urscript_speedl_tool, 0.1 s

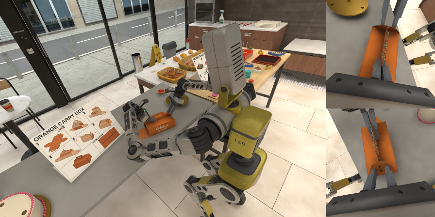R -21 678 861, -48 85 -22, -43 0 90, 24. L -133 698 810, 58 76 27, 42 0 -91, 3. Base. Camera 781, -6 60 80, 99 10 0

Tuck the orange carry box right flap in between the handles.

speedl(in_tool([0.013, -0.001, 0.033, 0.00, 0.00, 0.00]), a=5) # right
rq_move(199) # right
speedl(in_tool([0.000, 0.000, 0.000, 0.00, 0.00, 0.00]), a=5) # left
rq_move(245) # left
set_base([0.000, 0.000, 0.00])
